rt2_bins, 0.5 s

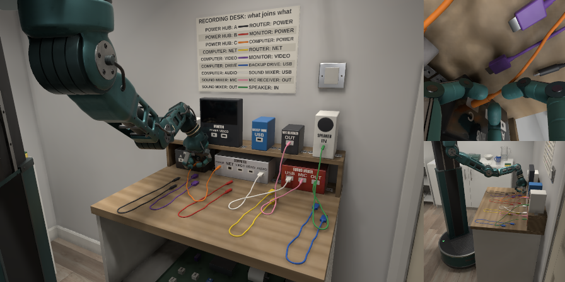R 322 561 39, -9 25 -96, -97 18 14, 21, tips 0 -19 137, 17 10 137, -16 9 137. Base. Camera 213 -501 430, 17 95 -26, 98 -18 -2

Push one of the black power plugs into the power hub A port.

0 120 116 138 128 128 128 222 128 128 128 125 126 127 128 128 127 128 128 128
